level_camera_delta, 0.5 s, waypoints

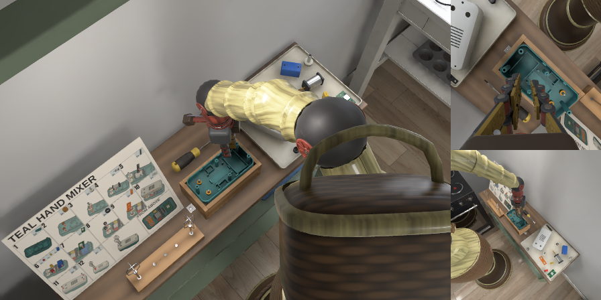R -2 1251 570, 11 99 -1, -6 0 -100, 17. Base. Camera 1439, -1 91 41, 100 1 0

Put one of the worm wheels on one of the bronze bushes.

R613500661501497504500 B500500500
